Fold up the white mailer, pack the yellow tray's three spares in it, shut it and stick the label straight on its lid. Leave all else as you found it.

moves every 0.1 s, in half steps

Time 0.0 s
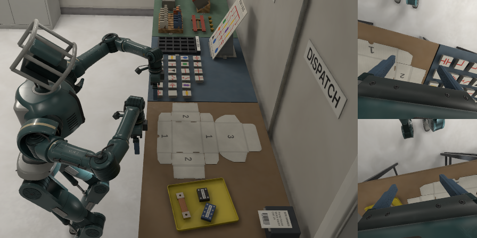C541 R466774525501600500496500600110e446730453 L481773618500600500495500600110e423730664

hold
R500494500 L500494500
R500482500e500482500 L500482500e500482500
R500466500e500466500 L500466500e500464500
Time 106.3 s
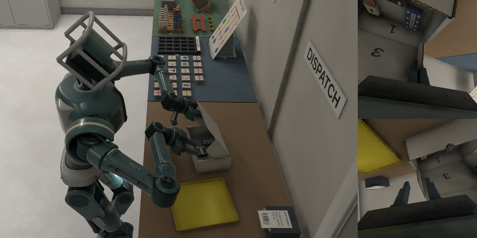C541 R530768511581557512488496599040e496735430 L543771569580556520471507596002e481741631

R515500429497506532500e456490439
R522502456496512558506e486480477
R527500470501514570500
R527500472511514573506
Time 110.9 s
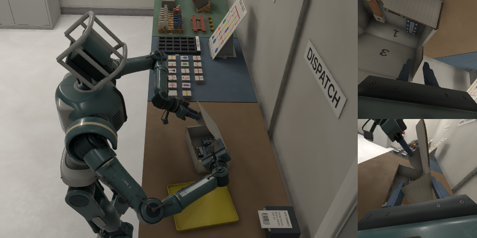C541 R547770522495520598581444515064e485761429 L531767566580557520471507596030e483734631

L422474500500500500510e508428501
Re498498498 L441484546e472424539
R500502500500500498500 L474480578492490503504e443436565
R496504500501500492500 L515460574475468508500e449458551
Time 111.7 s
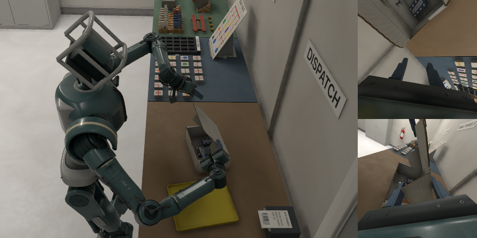C541 R546771522497518598576436514064e483762428 L533747579563573527432534566049e478713637

R494510497501500486500 L548458438456448514503e553474427
R494510497501500486500 L536482419456450514500e550472420
R496508498501498490500 L525498408456450516503e544478420
R498504498501498494500 L521506406456450520500e538486421
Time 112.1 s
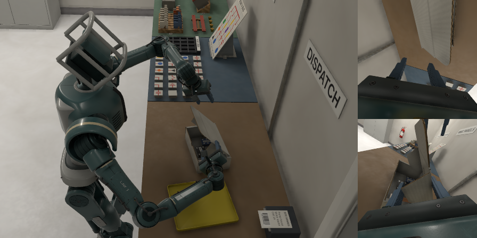C541 R545773521499517599571431513064e481764428 L540744560542588521410538521055e489708620

L521508406456450522503e534500423
L521508408457450524500e530510425
L507514424466460521500
L484526458483480510500
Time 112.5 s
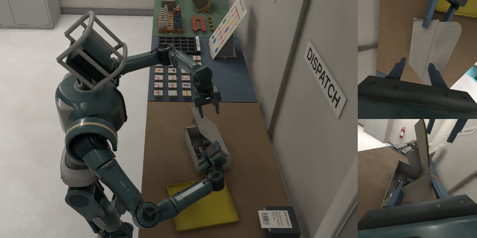C541 R545773521498517599571430513064e481764428 L543747542522597505404522482058e495709604

L467538485
L462544494
L470548497
R500498500498500500500 L484558498
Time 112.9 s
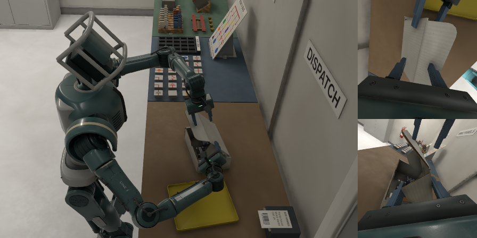C541 R544774521499516599569429513064e481765428 L536756541522597505405523481058e495714606

R502496500 L496558502500502500495
L508552505
L517542508500500500490
L523536508502500498500
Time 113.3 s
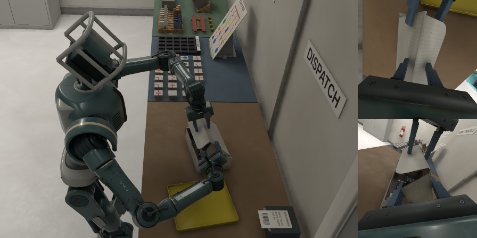C541 R545773521499517599570430513064e481764428 L537765541521598504404522481043e496719607

L523526508
L514516505
hold
hold
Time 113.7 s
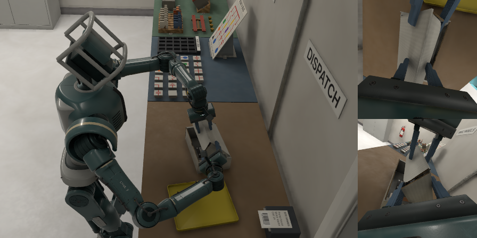C541 R545773521499517599570430513064e481764428 L539767542522597505404523481043e496720607

R498498500500498500520
hold
hold
R500504500
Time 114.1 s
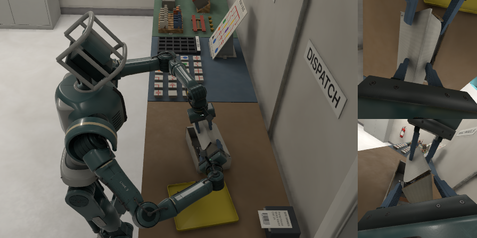C541 R544773521498517599570430513084e481764428 L539767542522597505405523481044e496720607

hold
hold
R500500496
R501494466
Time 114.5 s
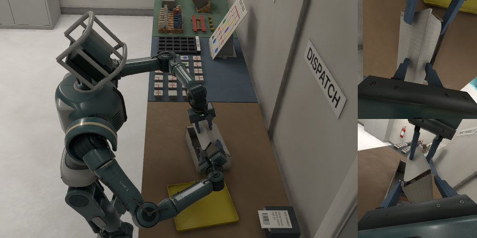C541 R544773520498517599570430514084e481764428 L539767542522597505405523481044e496720607

R505490430500502504494 L504504502500500496495
R519492413501516526500 L500512500504498484500
R533498411505530553493e472476455 L496522498507498469500
R539502411507536567500e474472457 L490532497510498459500
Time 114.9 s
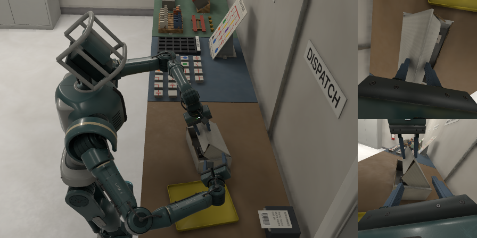C541 R549771501509516598587451500072e476760419 L539770541538592508410539480039e495721608

R543502412511536571494 L486538497510498459500
R543502412515536570500 L486542499510500459500
R541502412517536568494 L488540499510502463511
R541500412520536566500 L486530499503502492500
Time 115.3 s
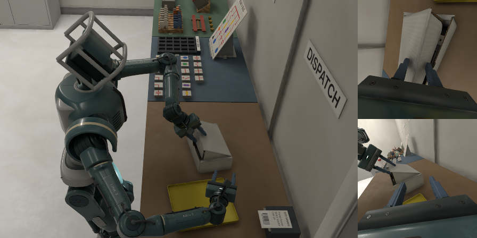C541 R558772481529513595596503471060e470755412 L535778540561578514424562483048e496724607

R541500414524536567494 L484518496493500525521
R543502414526536567500 L482512496490500541500
R543502412530534565494 L480514496491500547510
R541500412532534563500 L480520496489500547500
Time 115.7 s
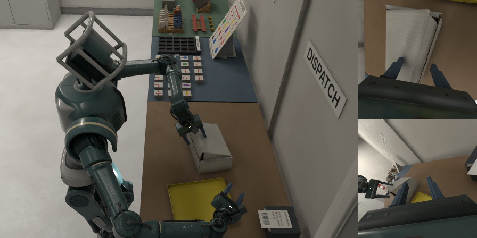C541 R567772462547512588570555455048e468751409 L531781539535593508409536479071e495725608

R541502412534534562494 L480526496490500545500
R541502414538536560500 L486532499493502533500
R541502414541536558494 L494538499496502520500
R540512418543534556500 L498526500499500510500
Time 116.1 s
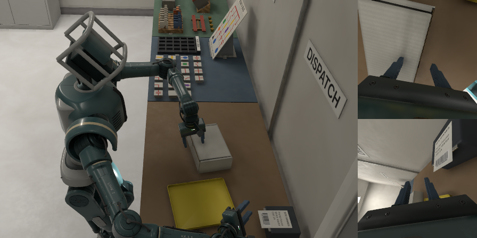C541 R576772442563512576525590465036e468748407 L529787539514599503403515479070e495730608

R541524428545534555494 L498510500500500504500
R534552459549534553500
R525574494548534547500 L500502500
R513560507531522531500
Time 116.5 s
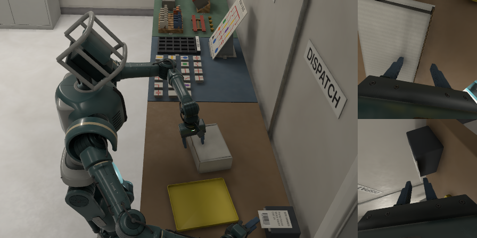C541 R582784435576513564485599498030e470752410 L529788539514599503403514479070e495731607

R506522505511508511500
hold
hold
hold
L500506500
